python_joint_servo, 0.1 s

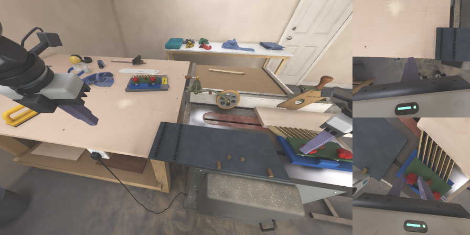R joints 50 83 -44 97 87 -97 -10, 394 -508 982, 0 0 -100, 36 -93 0, 47. L joints 98 64 -69 127 93 -102 63, 408 260 1114, 31 0 -95, 0 -100 0, 0. Torso joints 401. Base. Head 0 44. Camera 152 0 1374, 72 0 -69, 0 -100 0
right.servo_j([0.878, 1.453, -0.762, 1.685, 1.512, -1.696, -0.168])
right.gripper.move(0.047)
left.servo_j([1.705, 1.115, -1.211, 2.211, 1.627, -1.774, 1.092])
left.gripper.move(0.000)
torso.move(0.401)
base.move(0.000, 0.000, 0.000)
head.move(-0.001, 0.767)

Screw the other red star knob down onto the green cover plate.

right.servo_j([0.869, 1.451, -0.754, 1.684, 1.510, -1.696, -0.683])
head.move(0.001, 0.767)
